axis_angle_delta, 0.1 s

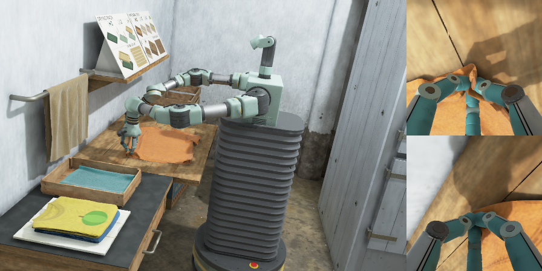R 744 -61 859, 58 6 -81, -81 -11 -58, 0, tips 0 -5 147, 5 4 148, -10 6 147. L 628 246 826, 5 0 -100, 99 16 5, 3, tips 0 5 147, 10 -7 146, -8 -7 147. Base. Camera 106 1920 1593, 9 -93 -35, -98 -14 11

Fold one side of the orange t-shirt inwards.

right position: -0.3 0.1 0.3; gripper: 3.8; thumb: 0.0 2.9 -2.0; index: -3.3 -2.0 -3.1; middle: 3.2 -2.0 -2.9
left position: 0.0 0.0 0.0; gripper: 3.3; thumb: 0.0 -2.7 -1.9; index: -3.1 1.9 -2.6; middle: 3.2 2.1 -2.9
base: 0.0 0.0 0.0
